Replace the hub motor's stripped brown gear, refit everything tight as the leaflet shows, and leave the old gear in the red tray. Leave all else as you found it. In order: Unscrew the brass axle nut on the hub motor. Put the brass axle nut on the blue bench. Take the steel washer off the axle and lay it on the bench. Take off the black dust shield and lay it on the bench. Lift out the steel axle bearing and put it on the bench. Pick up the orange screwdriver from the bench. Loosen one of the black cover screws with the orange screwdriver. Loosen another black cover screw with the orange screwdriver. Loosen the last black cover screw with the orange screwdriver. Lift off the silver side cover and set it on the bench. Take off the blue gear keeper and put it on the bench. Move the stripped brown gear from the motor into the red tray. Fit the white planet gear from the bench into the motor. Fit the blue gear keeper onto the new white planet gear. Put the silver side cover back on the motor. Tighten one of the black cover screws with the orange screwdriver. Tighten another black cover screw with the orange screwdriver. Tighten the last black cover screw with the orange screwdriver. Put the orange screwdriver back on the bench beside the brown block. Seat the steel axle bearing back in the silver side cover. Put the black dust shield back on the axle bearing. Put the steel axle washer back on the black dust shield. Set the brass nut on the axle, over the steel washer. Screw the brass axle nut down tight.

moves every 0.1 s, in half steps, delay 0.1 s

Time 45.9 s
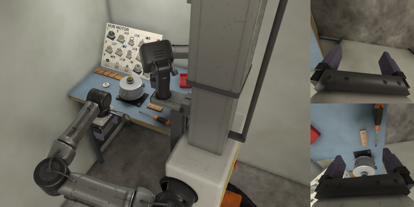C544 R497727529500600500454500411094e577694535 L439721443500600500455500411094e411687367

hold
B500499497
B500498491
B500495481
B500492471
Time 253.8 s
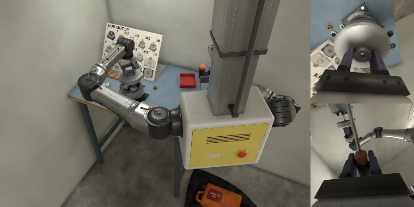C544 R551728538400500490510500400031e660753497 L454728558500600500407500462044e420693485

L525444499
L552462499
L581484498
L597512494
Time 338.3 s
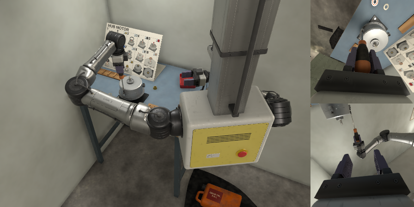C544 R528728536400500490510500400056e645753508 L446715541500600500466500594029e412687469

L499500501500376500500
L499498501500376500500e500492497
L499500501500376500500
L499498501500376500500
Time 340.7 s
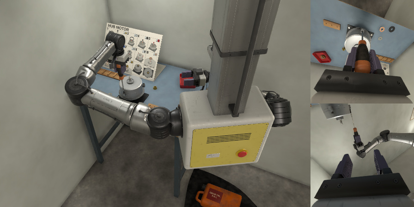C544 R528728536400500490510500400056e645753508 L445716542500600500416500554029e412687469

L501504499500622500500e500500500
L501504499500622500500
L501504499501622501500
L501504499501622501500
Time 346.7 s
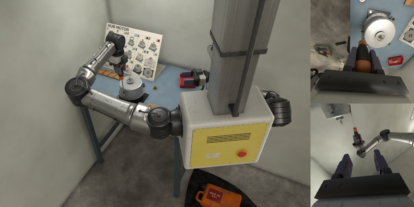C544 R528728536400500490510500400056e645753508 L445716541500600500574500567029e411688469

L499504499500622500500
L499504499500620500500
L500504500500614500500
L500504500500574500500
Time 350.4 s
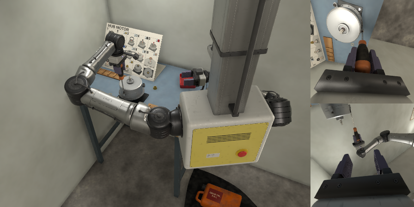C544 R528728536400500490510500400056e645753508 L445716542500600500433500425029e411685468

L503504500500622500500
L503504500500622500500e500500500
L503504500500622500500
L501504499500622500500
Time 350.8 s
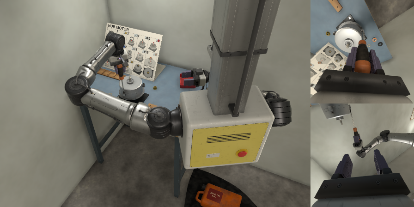C544 R528728536400500490510500400056e645753508 L445716542500600500400500492029e412685469

L501504499500622500500
L501504499500622500500e500502500
L501504499500620500500
L501504499500620500500
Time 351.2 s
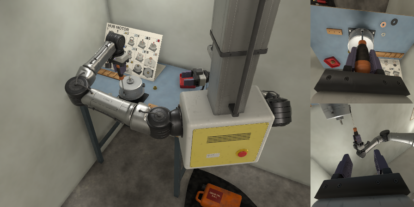C544 R528728536400500490510500400056e645753508 L445716542500600500429500571029e412686469

L501504499500622500500e500500500
L501504499501622501500
L500504497501620501500
L500504497500620500500
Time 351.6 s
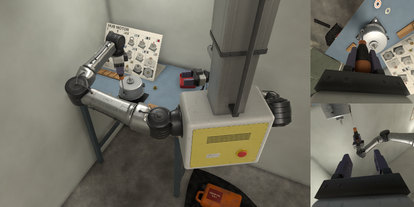C544 R528728536400500490510500400056e645753508 L446716541500600500508500600029e411687469

L499504499500620500500
L499504499500622500500e500498500
L499504499500622500500
L499504499501622501500
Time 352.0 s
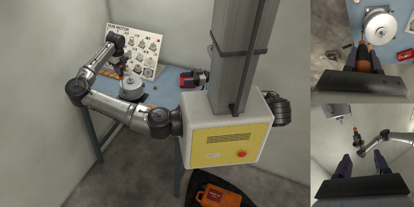C544 R528728536400500490510500400056e645753508 L445716541500600500587500549029e411687469

L500504500501620501500
L500504500500612500500
L500504500500572500500
Le498498496
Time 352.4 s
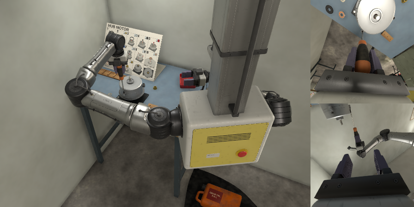C544 R528728536400500490510500400056e645753508 L445716541500600500598500481029e411689469

hold
hold
L500496500500498500504
L500490500500488500500
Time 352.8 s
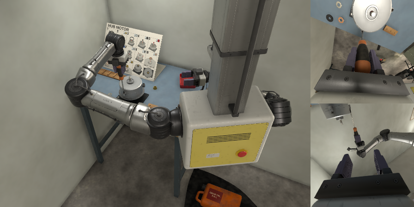C544 R528728536400500490510500400056e645753508 L445716541500600500597500476029e411688469

L501490499500448500500
L503496500500404500500
L501500501500380500500e501492501
L501498501500378500500
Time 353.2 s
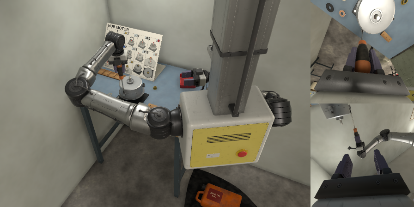C544 R528728536400500490510500400056e645753508 L445715541500600500597500523029e411687469

L501498501500376500500
L501500501500376500500
L501500501500376500500e501492501
L501500501500376500500
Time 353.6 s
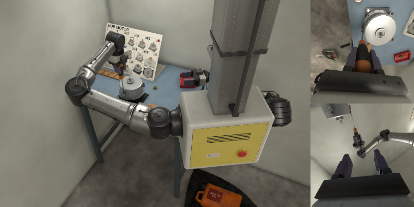C544 R528728536400500490510500400056e645753508 L446715541500600500543500591029e411687469

L499498501500376500500
L499500501500378500500
L499500501500378500500e501494501
L499500501499376499500
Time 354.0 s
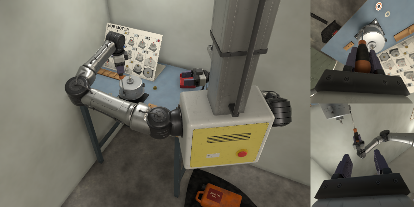C544 R528728536400500490510500400056e645753508 L446715541500600500457500590029e412686469

L499498501500374500500
L499500501500376500500e501494501
L499500501500376500500
L497498500500376500500
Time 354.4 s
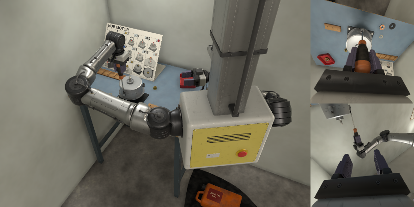C544 R528728536400500490510500400056e645753508 L445715542500600500402500522029e412685469

L499500499500376500500
L499500499500376500500e500492497
L499500499500378500500
L499498499500380500500
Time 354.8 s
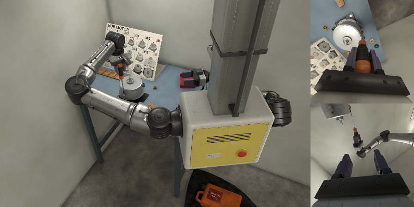C544 R528728536400500490510500400056e645753508 L445715542500600500422500437029e412684469

L499500499500398500500
L499502499500422500500
L500506500500456500500
L500512500500492500500
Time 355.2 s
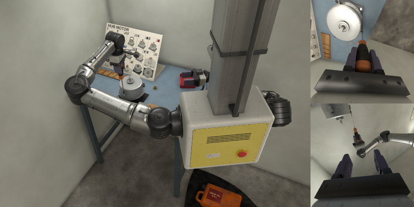C544 R528728536400500490510500400056e645753508 L445716541500600500480500402029e412685468

L501510501500542500500e498498496
L500504500500586500500e500498500
L501504501500610500500
L501504501500614500500
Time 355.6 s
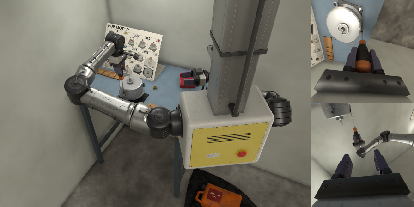C544 R528728536400500490510500400056e645753508 L445716541500600500444500417029e411685468

L501504501500616500500e500502500
L503504500500616500500
L503504500500616500500
L503504500500616500500
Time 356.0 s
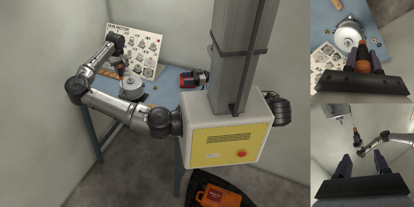C544 R528728536400500490510500400056e645753508 L445716542500600500401500485029e412686469

L501504499500614500500e500500500
L501504499500614500500
L501504499500616500500
L501504499500616500500
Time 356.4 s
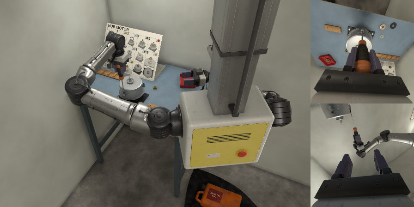C544 R528728536400500490510500400056e645753508 L445716542500600500422500562029e412686469

L501504499500616500500e500500500
L501504499500616500500
L501504499501614501500
L500504497501614501500
